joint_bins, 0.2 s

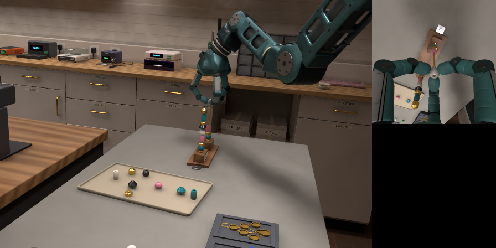R joints 62 35 79 28 -84 138, 375 -439 1024, 0 0 -100, -96 26 0, 14, tips 0 -15 136, 14 8 135, -14 8 136. Torso joints 811. Camera 377 664 1265, 6 -96 -27, -99 -8 6

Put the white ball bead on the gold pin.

128 126 124 128 133 126 0 128 128 128 128 128 128 128 128 128 128
